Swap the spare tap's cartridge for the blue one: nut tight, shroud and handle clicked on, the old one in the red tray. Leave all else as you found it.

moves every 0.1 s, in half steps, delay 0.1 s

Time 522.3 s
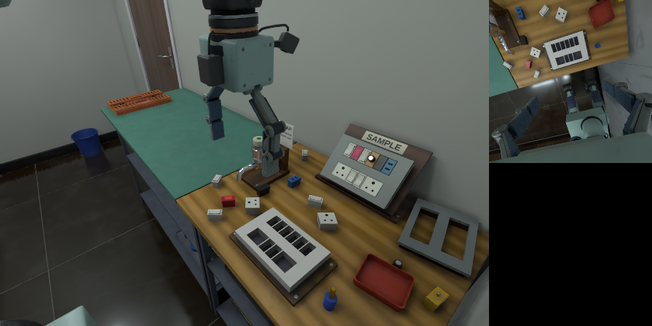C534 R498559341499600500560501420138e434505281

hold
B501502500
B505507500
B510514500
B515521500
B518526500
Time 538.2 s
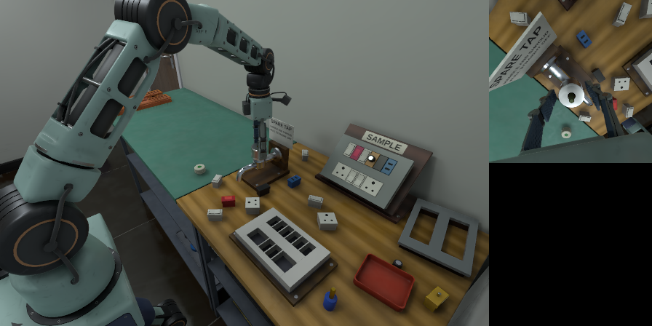C534 R510611434500600500515500401071e465509365

R498500500500500498460
R500500500500500500460
R500498500500500500460
R500500500500500500460
R500500500500500500460
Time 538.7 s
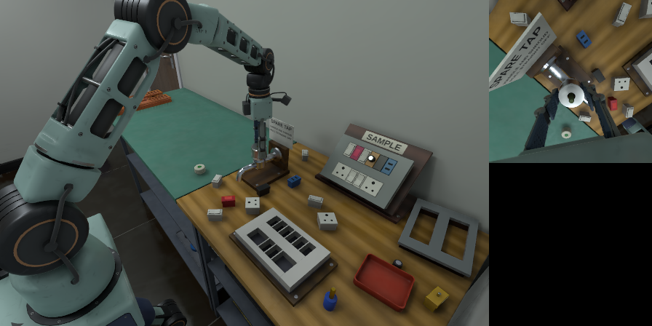C534 R510611433500600500515500401052e464509365

R500500502500500500490
R500500502500500500490
R498500502500500500490
hold
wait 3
R498490502
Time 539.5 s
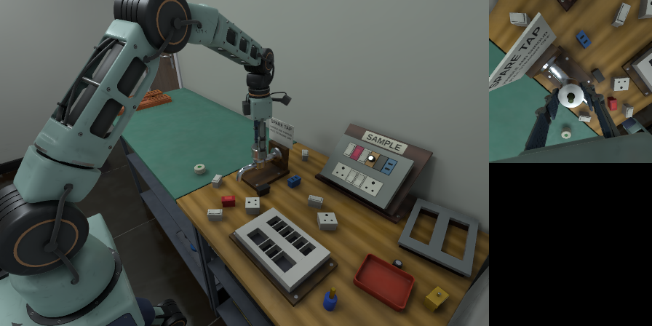C534 R510611433500600500515500401051e464509365

R498480502
R498470500
R500468498
R500458498
R498450498
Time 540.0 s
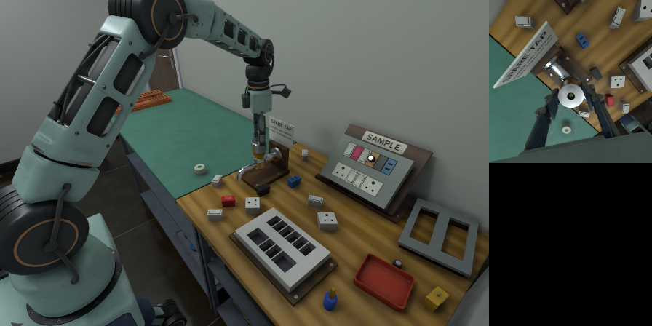C534 R510605433500600500515500401051e463507364

R498452498e499490488
R498464500
R502480500
R500494500
hold
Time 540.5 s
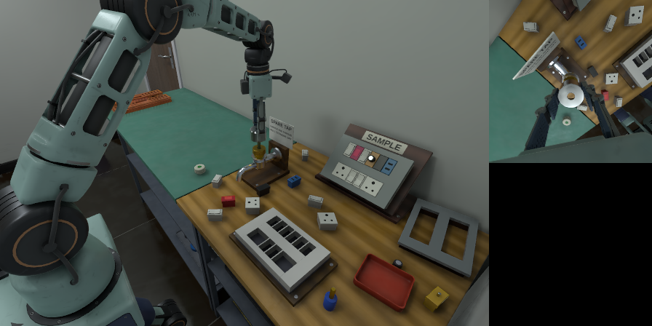C534 R509595433500600500515500401051e462504361

hold
R485492509
R469484520
R442484537
R423492549
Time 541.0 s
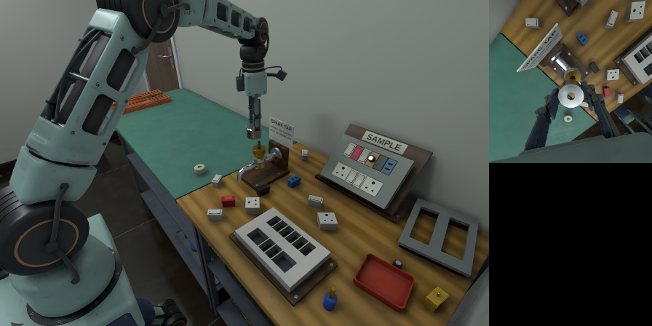C534 R505593436500600500515500401051e461504362

R414496559
R410498561
R410500557
R412502557
R412510557
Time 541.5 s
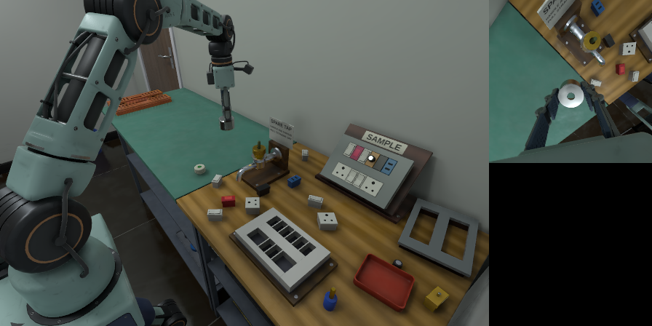C534 R480592452500600499515499401051e452506370

R414522557
R423542551502500500500
R433564544
R452582533
R466594524
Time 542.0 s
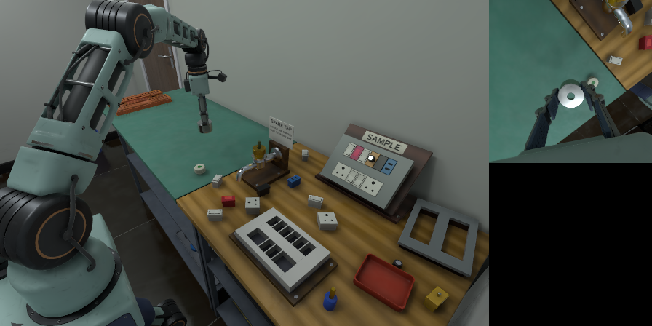C534 R459604466501600499515499401051e444513381

R481602513
R490604507
R496592504
R500574502
R500550500
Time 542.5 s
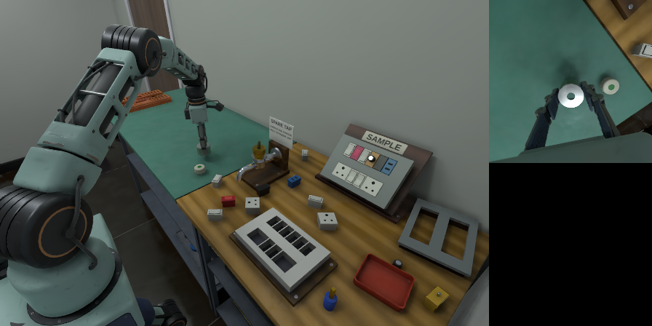C534 R455630469500600499515499401051e443524388

R500530500
R500510500
hold
hold
R502502498500500500517
hold
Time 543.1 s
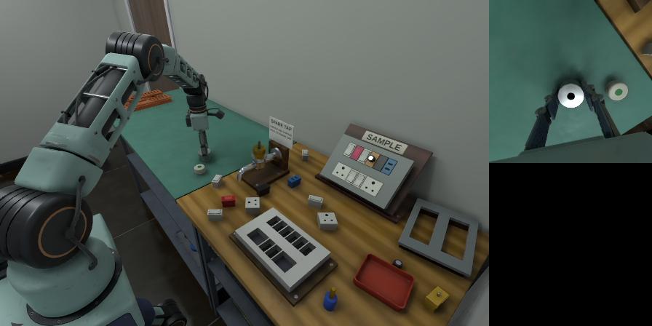C534 R455636469500600500515500401051e443527390

hold
hold
hold
hold
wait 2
R500480500500502500500
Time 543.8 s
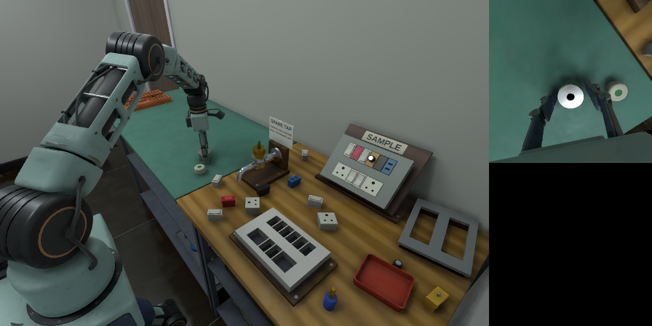C534 R456636468500600500515500401068e443527390

R500456500500506500490
R500428500500518500500
R500408498500532500500e495464480
R506398494500538500500
R515398491500538500500
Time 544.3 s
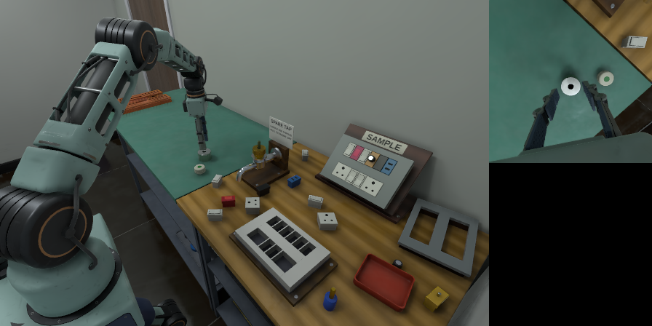C534 R456619468500600500498500400058e442520387

R523402483500538502500
R536408476500538502500
R556426463498538500500
R571448454498538500500
R579474447500538500500
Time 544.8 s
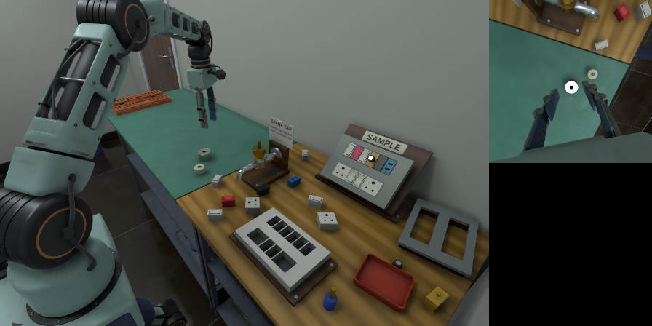C534 R466595461500600500462500408058e442510378

R588490443500538500500
R590500443500538500500
R590502443500538500500
R588502441498538500500
R588506443498538500500
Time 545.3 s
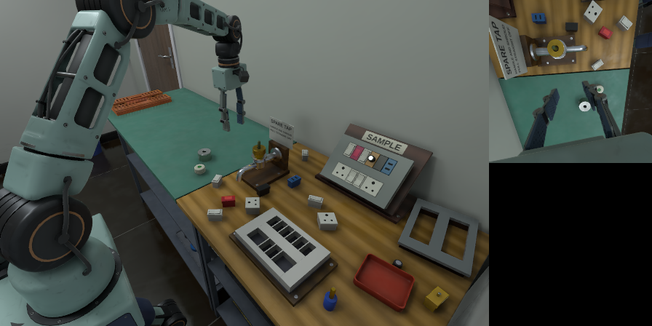C534 R491592446500600501431500428058e449504369

R585516445500536500500
R579528449500538500500
R550552467500538500500
R521576487500536498500
R504570498498538498500
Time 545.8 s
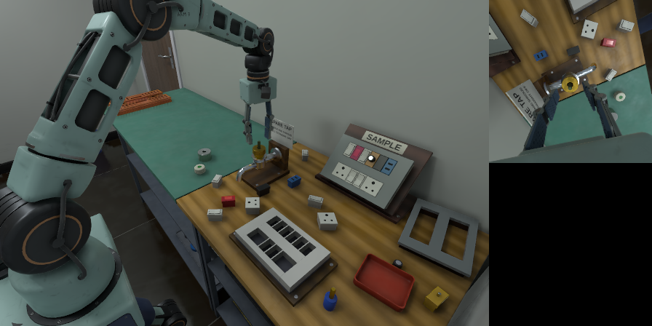C534 R509602433499600500410499457058e456505367

R500546502500540500500
R498522500500558500500
R500506498500574498500
R498500502500582498500
R500500502500578500500
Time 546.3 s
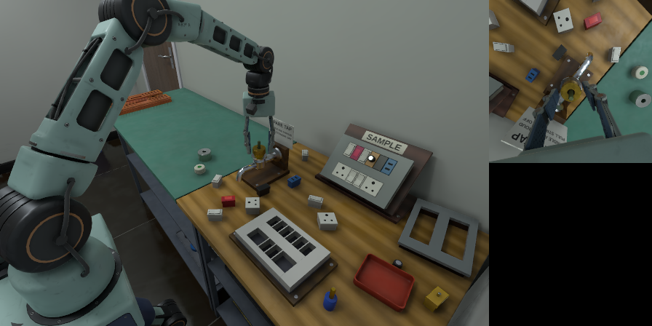C534 R509610433500600500401500511058e455508371

R500500500500548500500
hold
hold
R500500500500500500460
R500500500500500500460
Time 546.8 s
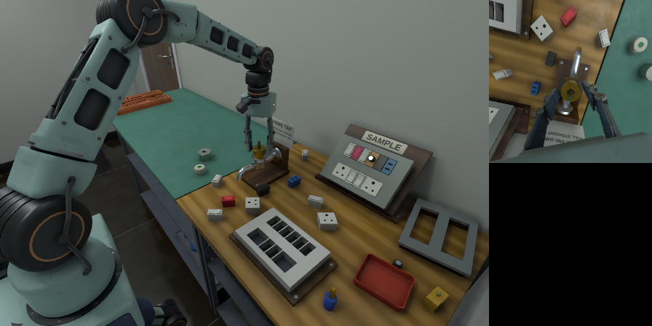C534 R509610433500600500408500540058e453509373

R500500500500500500460
R500500502500500500460
R502500500500500500490
R502500500500500500490
R502500500500500500490
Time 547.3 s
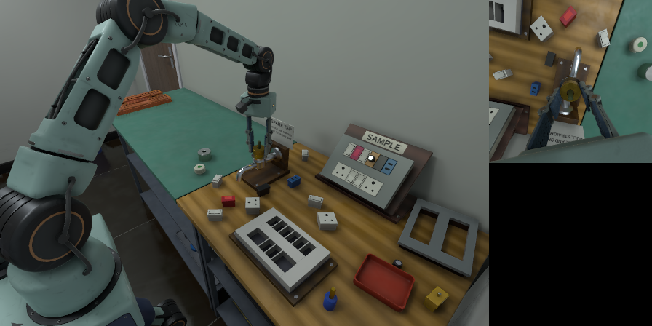C534 R509610433500600500408500540043e453509373

hold
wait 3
R502498500500454500500
R500498500500406500500e523492479
R502498500500390500500
R502498500500390500500
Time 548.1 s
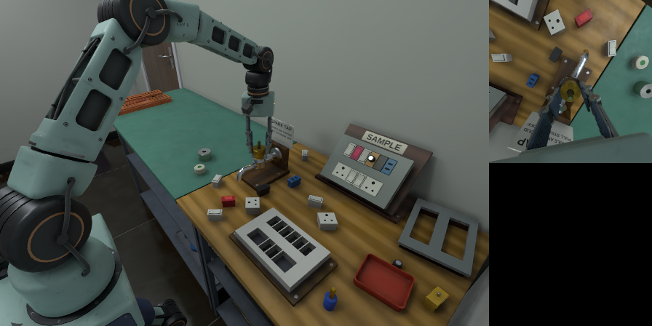C534 R509610433500600500400500507043e455508371

R502498500500392500500
R502498500500392500500
R502498500500390500500
R502498500500392500500
R502498500498392500500
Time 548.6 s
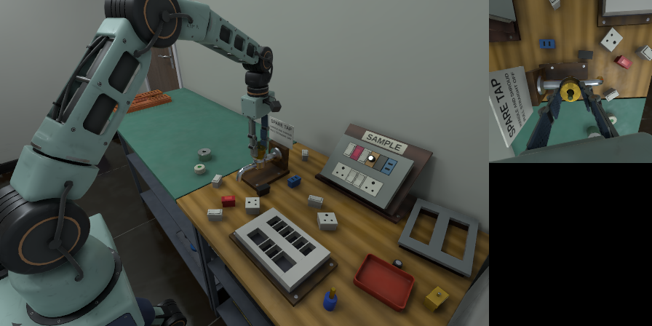C534 R509610433500600500444500417043e461507366

R502498500498390500500
R502498500498390500500
R502498500498392500500
R502498500498392500500
R502498500498392500500
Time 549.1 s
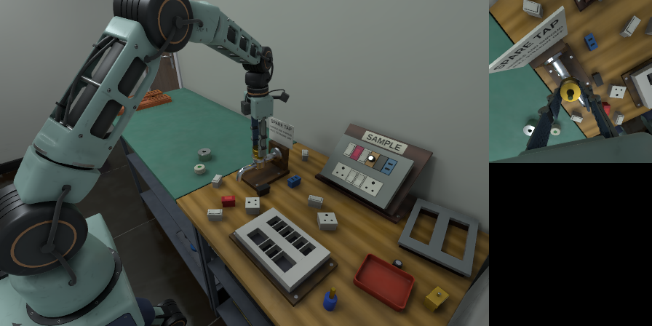C534 R509610433500600501544501410043e466508362

R502498500496392500500e527512486
R502498500496392498500
R502498500498392498500
R502498500498392498500
R502498500498390498500
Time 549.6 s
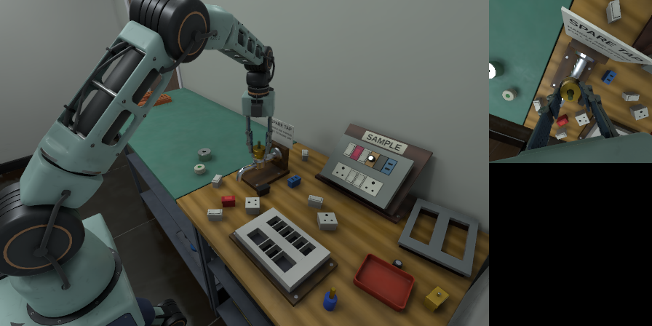C534 R509610433499600500600501491043e473510358

R502498500500390498500
R502498500500392498500
R502498500500392498500
R502500500500392498500
R502500500500392500500e527516484
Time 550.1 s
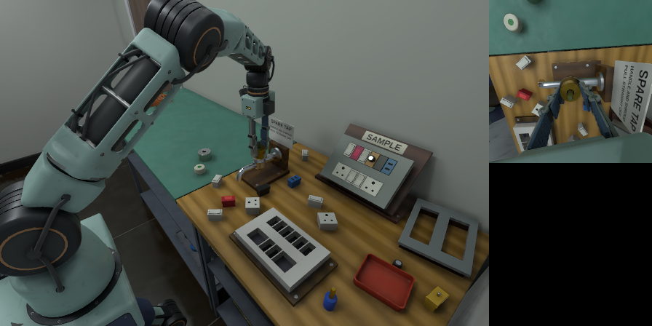C534 R509610433499600500557500582043e479513355

R502500500500390500500
R502500500498392500500
R502500500498392500500
R504500500498398500500
R504500500498436500500
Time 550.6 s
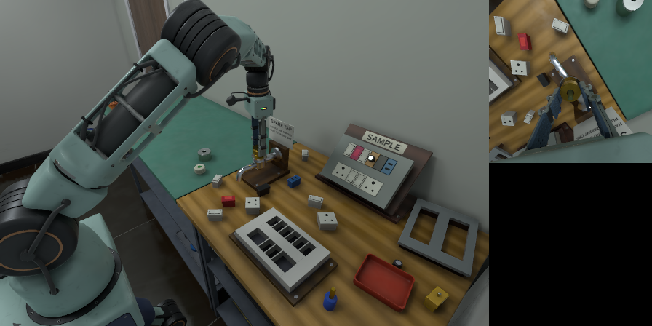C534 R509610433500600501459499591043e485517351

hold
hold
R502500500498500498500
R500500500500500500500
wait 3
R500500500500500500500
hold
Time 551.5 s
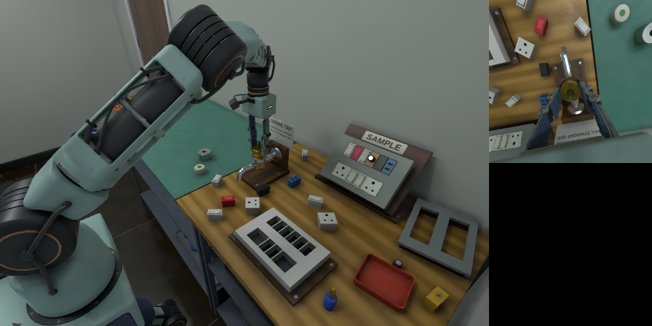C534 R509610433499600500434499575043e487519351

hold
hold
R500500500500500500511
hold
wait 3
R500500500500530498500
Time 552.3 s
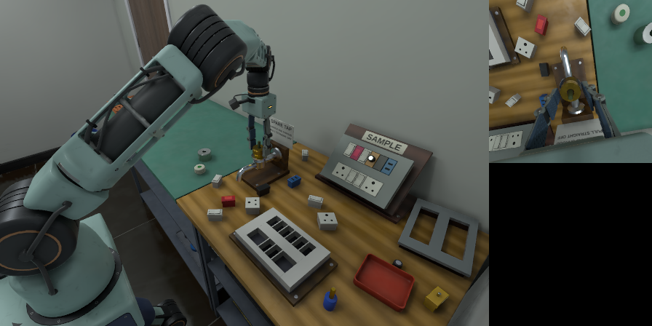C534 R509610433499600501434499575054e487519351

R502502500500574498500
R500500500500600500500
R500500500500608500500
R500500500500610500500
R500500500502610500500
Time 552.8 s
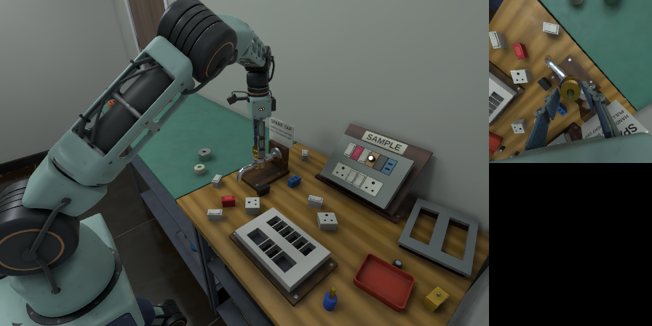C534 R509610433500600500496500600054e482515353

R500498500502608498500
R500498500500608500500
R498500500500610500500e483492511
R500500500502608500500
R500500500502608500500
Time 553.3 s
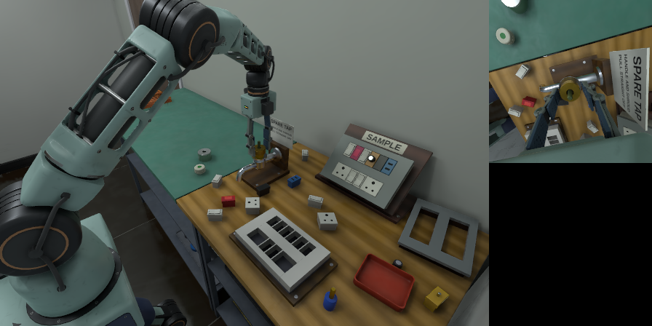C534 R509610433500600500584500553054e476512356

R500498500500608500500
R500500500500610500500
R500500500500610500500
R500500500500610500500
R500498500502608498500
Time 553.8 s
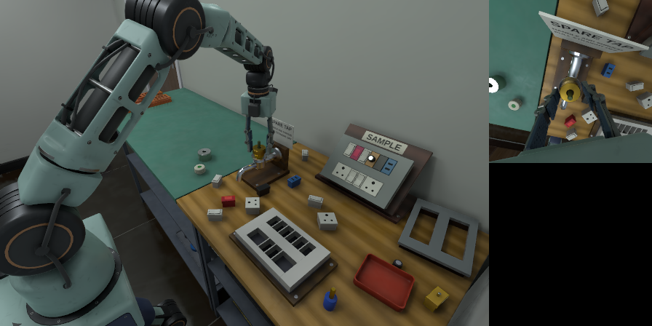C534 R509610433500600500589500454054e470509360

R500500500502608498500
R498500500500610500500
R500500502500610502500
R500500500502608500500
R500500500502610500500
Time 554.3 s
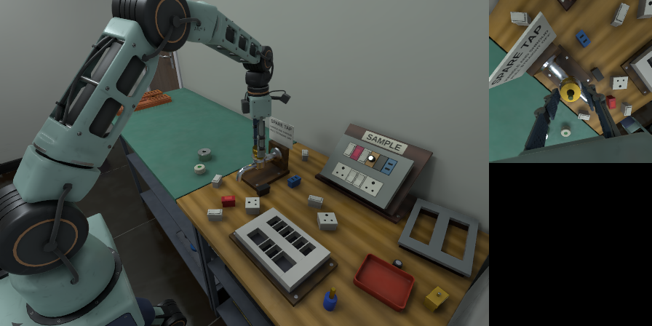C534 R509610433500600500505500400054e464508365

R500500500500608500500
R500500500500608500500
R500500500500610500500
R500498500500610500500
R500500500500608500500e483502511
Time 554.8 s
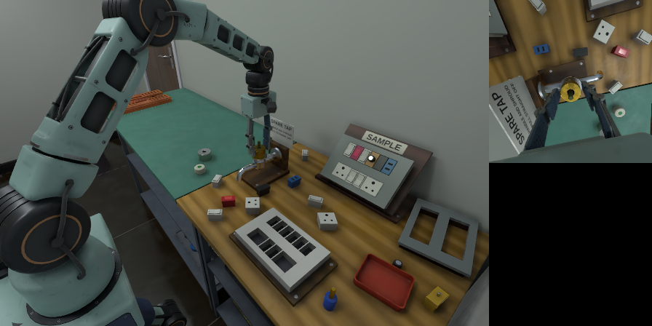C534 R509610433500600500416500445054e458508369

R498500500500608500500
R498502500500606500500
R500502500500580500500
R500500500500536500500
hold
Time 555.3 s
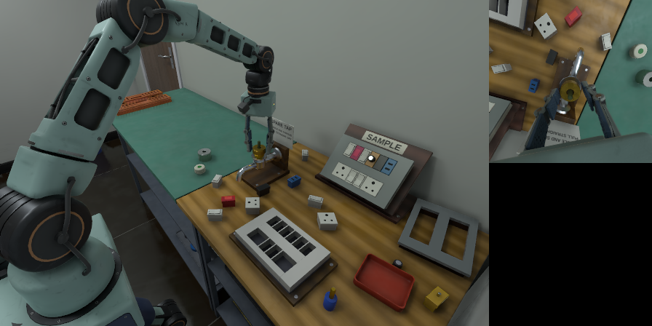C534 R509610433500600500407500536054e453508372

R500500500500500500460
R500500500500498500460
R500500500500498500460
R500500500500500500460
R500500500500500500490
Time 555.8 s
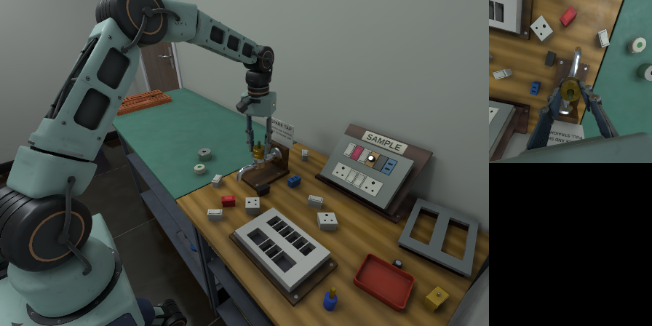C534 R509610433500600500408500539043e453508373

R500500500500500500490
R500500500500500500490
R500500500500470500500
R500498500500426500500
R500498500500400500500
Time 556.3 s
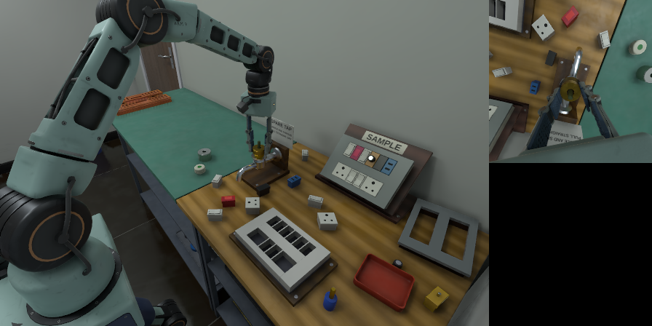C534 R509610433500600500405500531042e453508372

R500498500500392498500
R500496500500392498500
R500496500500392498500
R502496500500390498500
R502496500500392498500
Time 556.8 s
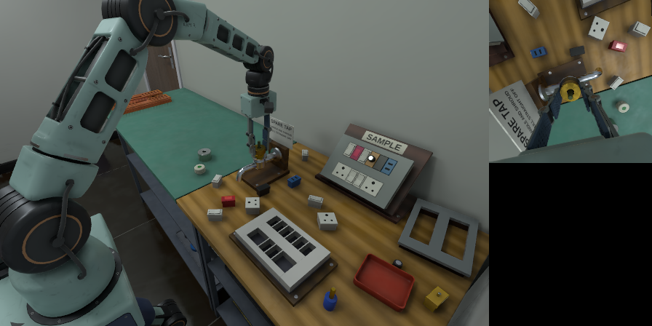C534 R509610433499600500423500437042e458507368

R502494500500390498500
R502494500500390498500e525500481
R502494500500392498500
R502494500500392498500
R502494500498392500500
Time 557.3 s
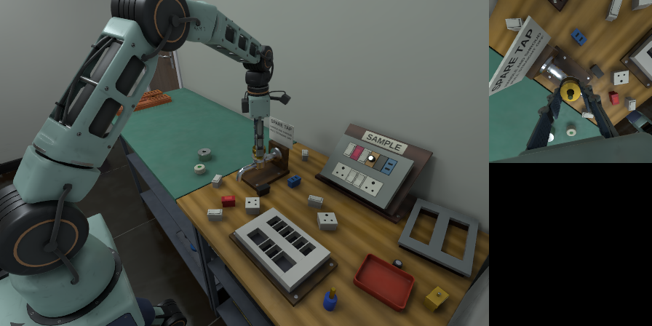C534 R509610433500600500516500401042e465508363

R502494500498390500500
R502494500498390500500
R502494500498392498500
R502494500498392498500
R502494500498392498500
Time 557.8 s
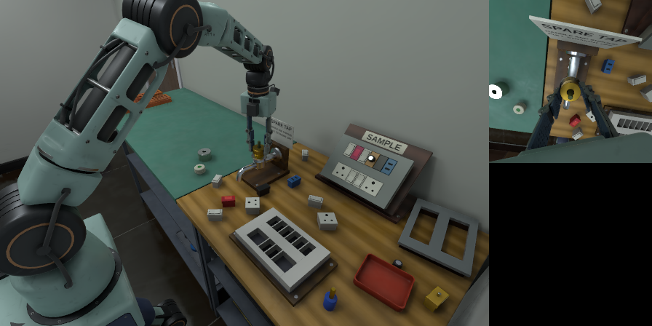C534 R509610433499600500593501464042e470509359

R502494500498392498500
R502494500498390498500e525512485
R502494500498390498500
R502494500498390498500
R502494500500392498500
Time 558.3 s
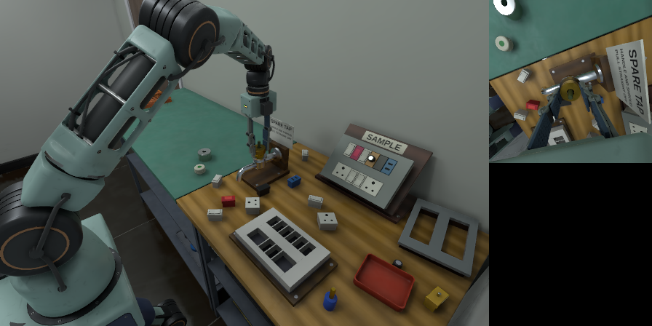C534 R509609433499600500578501563042e477512356

R502494500500392500500
R502494500498392500500
R502494500498390500500
R502494500498392500500
R502494500498392500500e525520489
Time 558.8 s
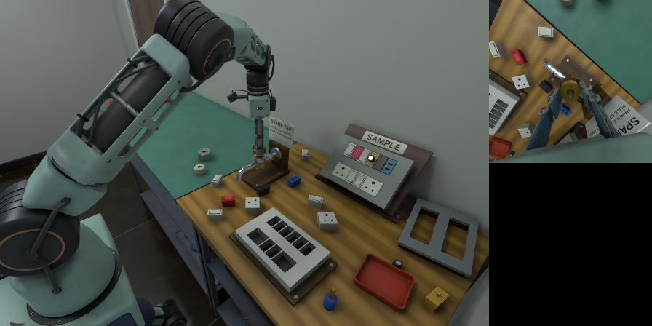C534 R509609433500600500486500599042e483515352

R502494500498420500500
R502494500498466500500
R502494500498492498500
hold
R500500500500500500500
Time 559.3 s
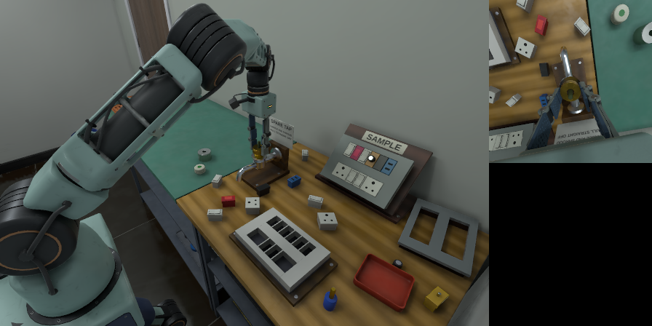C534 R509609433499600501434499575042e486518350

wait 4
R500500500500500500500
hold
hold
hold
R500500500500502500511
hold
R500500500500500500500
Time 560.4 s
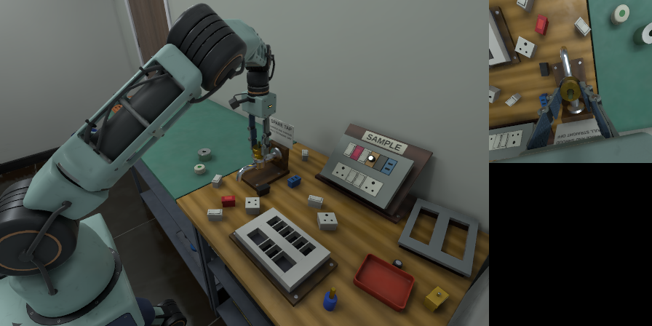C534 R509609433499600501434499575047e487518350

hold
R500500500498514500500
R500498498498558498500
R500496500500594498500
R500498500502608500500
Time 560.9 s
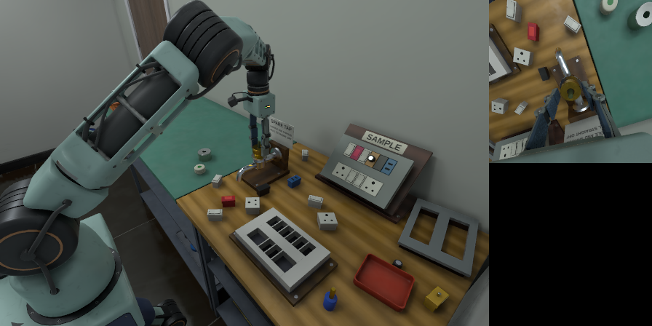C534 R509609433500600500458500591054e485517351

R500502500502610500500
R500502500500610500500
R498500500500608500500
R500502500502608500500
R500502500502608500500
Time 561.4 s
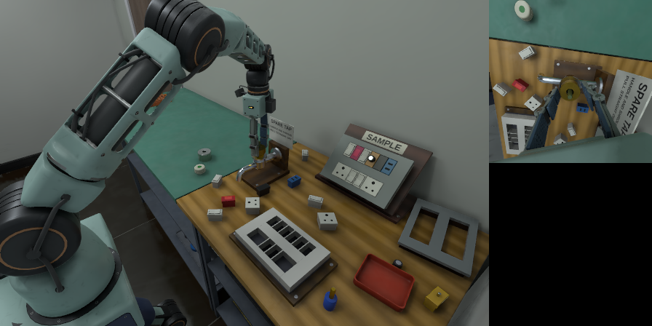C534 R509609433500600500558500582054e479513355

R500500500500608500500e483492511
R500500500500608500500
R500502500500608500500
R498500500500608500500
R500500500502610498500
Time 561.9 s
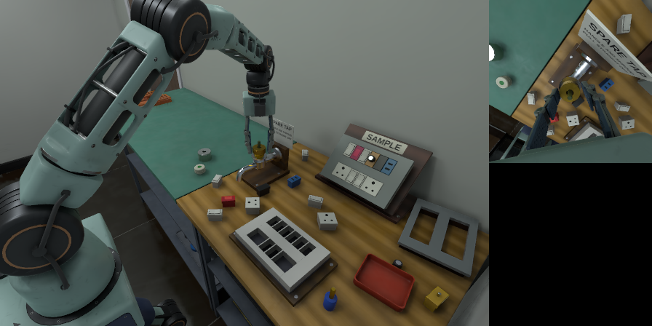C534 R509610433499600500600500492054e473510358

R500500500502608498500
R500498500500608500500
R500500500500608500500
R500500500502608500500
R498500500502610500500
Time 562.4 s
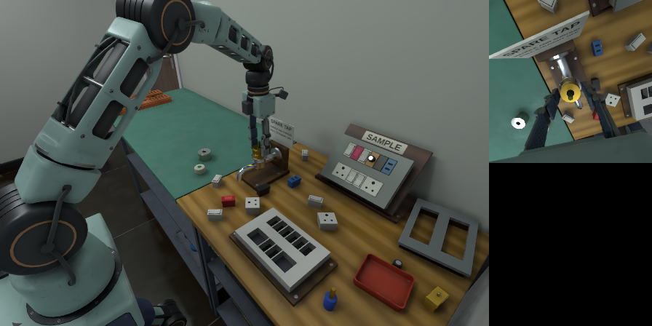C534 R509610433500600500544500410054e466508363

R500500500500610500500
R500500500500608500500
R500500500502608500500
R500498500502610500500
R500498500500608500500e485502511
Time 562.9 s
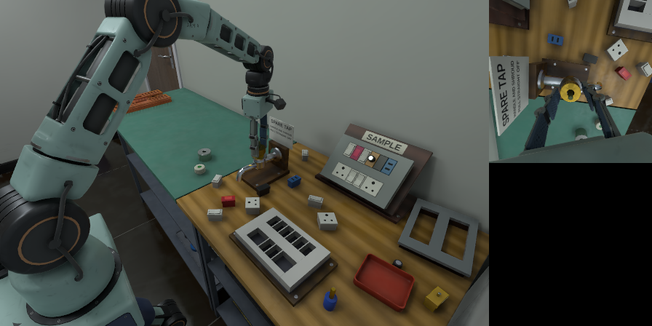C534 R509610433500600500444500417054e460507367

R500500502500608500500
R500502500500610500500
R498500500500610500500
R498500500500610500500
R500500500500594500500
